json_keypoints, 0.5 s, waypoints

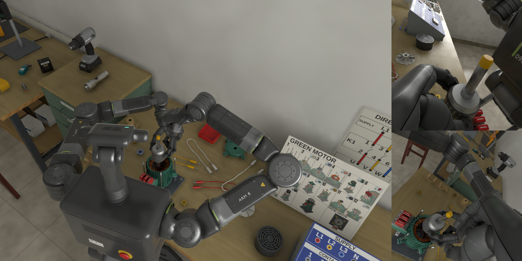R 321 -53 401, -1 0 -100, 30 95 0, 16, tips 15 25 124, 15 69 126, 6 44 75, -10 40 66, -21 39 59. L 345 18 241, -81 16 -57, 18 98 2, 50, tips 17 -15 125, 23 -80 125, 6 -80 125, -10 -43 56, -22 -42 51. Base. Camera -330 -319 1225, 64 18 -75, 32 -94 5
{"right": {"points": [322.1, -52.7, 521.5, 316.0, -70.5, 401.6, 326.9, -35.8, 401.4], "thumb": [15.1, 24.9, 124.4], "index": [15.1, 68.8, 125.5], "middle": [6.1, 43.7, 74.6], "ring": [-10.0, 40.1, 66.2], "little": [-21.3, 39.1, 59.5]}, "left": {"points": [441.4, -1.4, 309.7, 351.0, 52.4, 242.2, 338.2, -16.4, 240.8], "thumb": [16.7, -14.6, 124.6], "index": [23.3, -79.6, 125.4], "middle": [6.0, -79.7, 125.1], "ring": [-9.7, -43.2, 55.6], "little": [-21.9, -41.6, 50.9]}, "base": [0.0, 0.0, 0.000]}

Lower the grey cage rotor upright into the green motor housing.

{"right": {"points": [335.1, -3.0, 494.9, 329.2, -21.0, 375.0, 340.4, 14.7, 374.9], "thumb": [14.9, 24.7, 123.9], "index": [14.8, 69.2, 125.5], "middle": [5.8, 43.9, 74.6], "ring": [-10.0, 40.0, 66.6], "little": [-21.4, 39.2, 59.5]}, "left": {"points": [440.6, -1.4, 286.9, 348.9, 45.2, 219.2, 338.8, -9.5, 218.1], "thumb": [23.6, -65.1, 104.3], "index": [21.7, -52.4, 119.0], "middle": [5.8, -54.9, 116.7], "ring": [-9.9, -42.6, 55.8], "little": [-21.4, -41.1, 51.7]}, "base": [-0.3, 0.3, 0.000]}
